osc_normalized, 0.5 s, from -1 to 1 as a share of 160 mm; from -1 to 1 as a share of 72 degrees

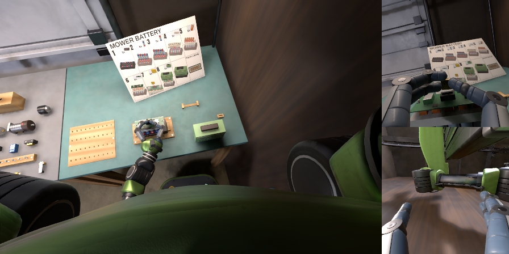R -2 -227 1158, -13 -2 99, -99 3 -13, 126, tips 0 -75 146, 12 74 147, -12 74 147. L 412 142 996, 97 8 22, 15 -95 -29, 6, tips 0 14 129, 12 -6 129, -12 -13 131. Base. Head -7 68. Camera 85 -7 1677, 37 -4 -93, -12 -99 0

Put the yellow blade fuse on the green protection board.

[0.000, 0.000, 0.000, 0.000, 0.000, 0.000, -1.00, 0.000, 0.000, 0.000, 0.000, 0.000, 0.000, 0.000, 0.000, 0.000, -0.003, 0.006, -0.016, 0.000, 0.000, 0.000, 1.00, 0.000, 0.000, 0.000, 0.000, 0.000, 0.000, 0.000, 0.000, 0.000, 0.000, 0.000, 0.000, 0.000, 0.000]
